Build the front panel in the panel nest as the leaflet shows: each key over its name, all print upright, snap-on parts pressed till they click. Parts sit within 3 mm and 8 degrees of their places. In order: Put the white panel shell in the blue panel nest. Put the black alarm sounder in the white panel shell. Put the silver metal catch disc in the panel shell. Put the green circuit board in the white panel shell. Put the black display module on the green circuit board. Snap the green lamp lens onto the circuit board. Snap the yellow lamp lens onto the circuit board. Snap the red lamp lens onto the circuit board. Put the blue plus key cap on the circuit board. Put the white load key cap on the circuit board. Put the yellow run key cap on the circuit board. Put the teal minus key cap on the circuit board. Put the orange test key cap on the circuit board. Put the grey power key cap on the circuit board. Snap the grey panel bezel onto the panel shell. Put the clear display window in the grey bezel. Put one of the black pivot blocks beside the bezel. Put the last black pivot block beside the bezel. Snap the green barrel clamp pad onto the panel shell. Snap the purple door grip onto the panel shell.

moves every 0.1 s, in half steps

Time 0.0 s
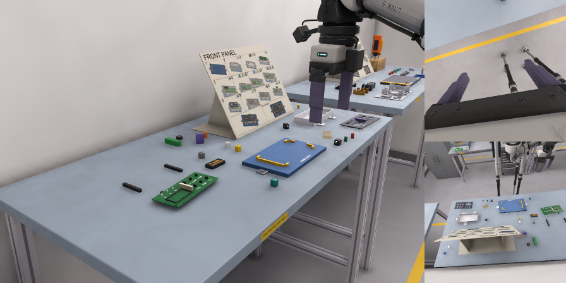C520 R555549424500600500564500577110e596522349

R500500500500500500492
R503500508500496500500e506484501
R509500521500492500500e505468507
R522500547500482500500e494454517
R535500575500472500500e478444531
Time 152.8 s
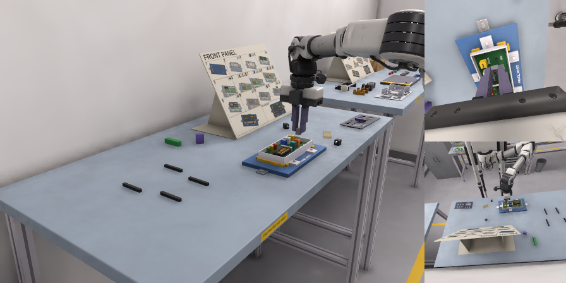C520 R562587516500600499580500439012e591515431

R510504503500498500500
hold
hold
R500512502
R500524502
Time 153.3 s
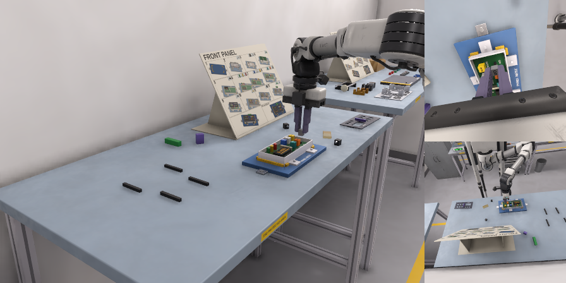C520 R563589516500600499580500440012e591515431

R502524502
R500514500
R500508500
R500510500
R500510500
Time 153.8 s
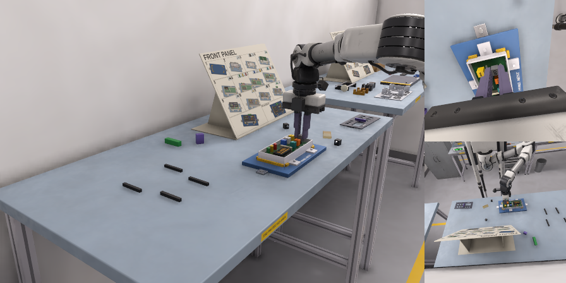C520 R564592516500600499580500440012e590517431

R500510500
hold
hold
R500504500
R500508500
R500510500
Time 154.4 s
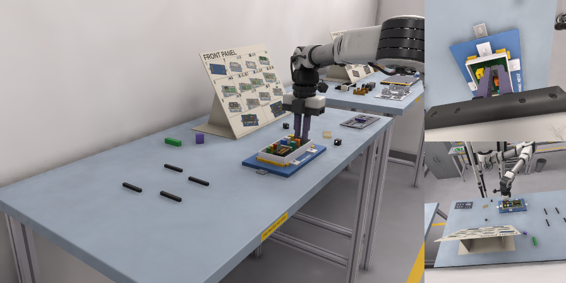C520 R564594516499600499580500440012e589517431

hold
R500510502
R500508502
R500506502
R500502502
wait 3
R500502500502500500510
R500502500500500500507
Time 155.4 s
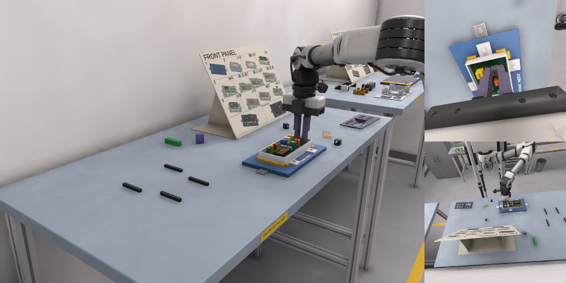C520 R563594516499600499580500440012e589518431

hold
hold
hold
hold
hold
hold
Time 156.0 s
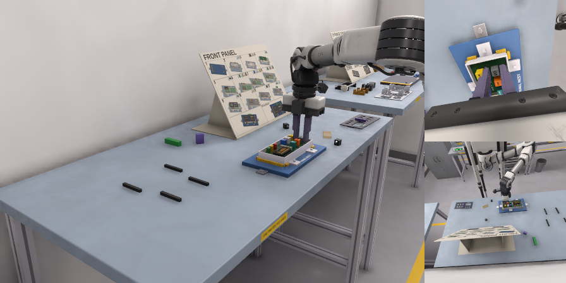C520 R563594516499600499580500440019e589518431

R500488500
R502476502500502500500e504496497
R509470509500512500500
R519476521500526500540
R539484541500552500540
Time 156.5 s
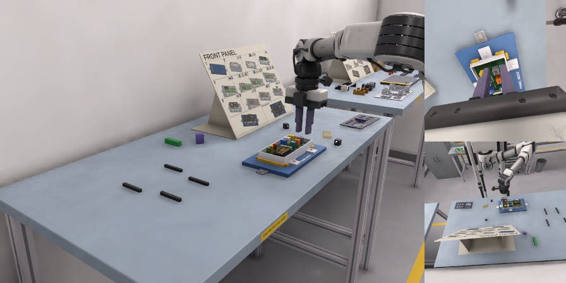C520 R566589519499600499572500431019e589516432

R557494560502574500540
R569500574502592500540
R574500580500600500538
R578500583500604500500e437516583
R580500583500604498500e437520595
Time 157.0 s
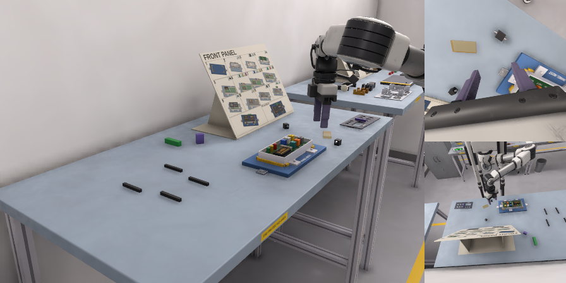C520 R583588537499600500506500400062e577518447

R580500583500604498500e440520603
R580500583502604500500e447518612
R578500583502602500500e454518619
R578500583500602498500
R578500585500604498500
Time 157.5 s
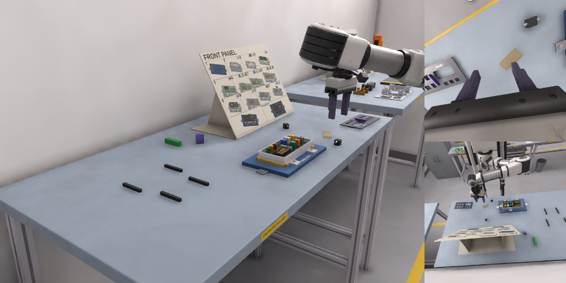C520 R605588560500600500419500442062e564523476

R578500583502604498500
R578500583502604500500
R578500583502602500500
R580500583500602500500
R576502581500600498500e522526624
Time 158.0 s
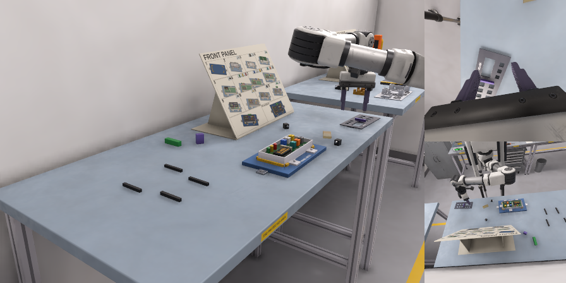C520 R623588579500600500402500520062e563526511

R564508569500586498500
R550516553502566498500
R530520532502540500500
R514520516502520500500
R503514504
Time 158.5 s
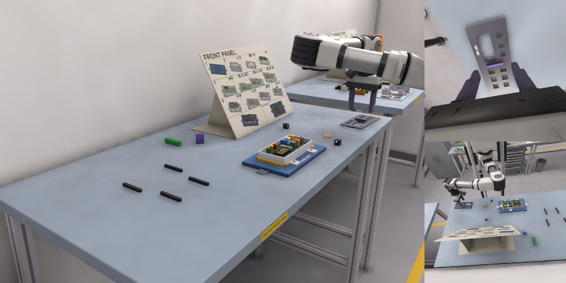C520 R634593591500600500425500566062e568531529

hold
hold
hold
R502512500
R502526500500500502500
R502538500
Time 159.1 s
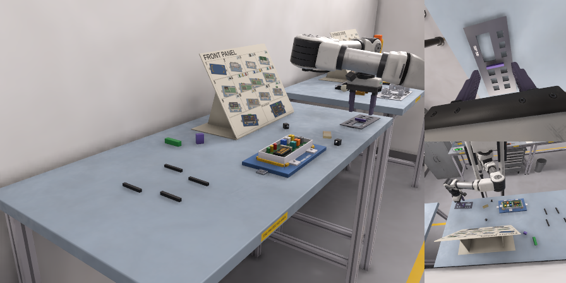C520 R635595591499600500425499566062e568532529

R502538498
R500528500
R500518500
hold
hold
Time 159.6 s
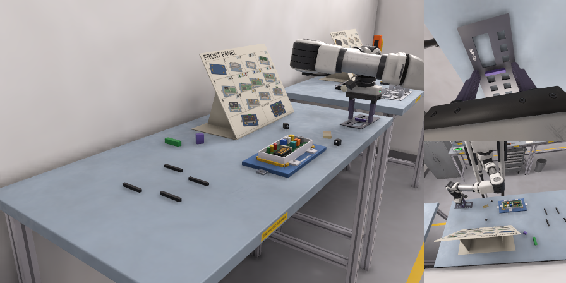C520 R635602591499600500425499566062e568535530

hold
R500500500500500500460
R500500500500500500460
R500500500500500500460
hold
R500500500500500500460
R500500500500500500460
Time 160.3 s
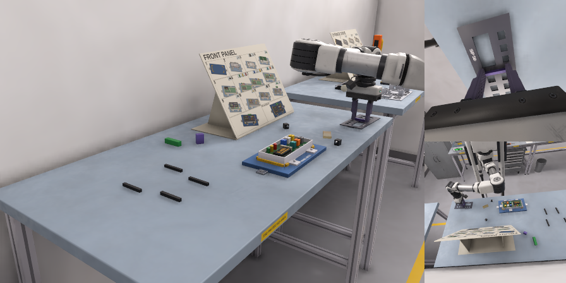C520 R635602591499600500425499566038e568535530

hold
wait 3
R498480500
R496458499
R487442504500496500500
R479442509498492500500
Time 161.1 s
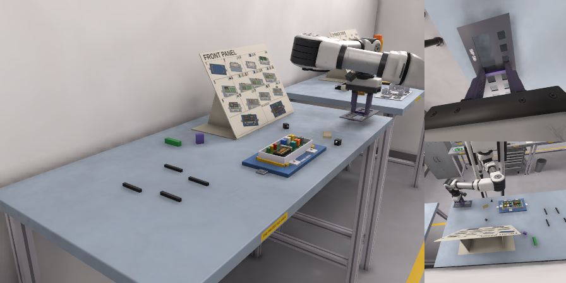C520 R634595592499600500424499565038e568532529

R472450513498488498500
R472462513500490498500
R481480508500494500500
R494492503
hold
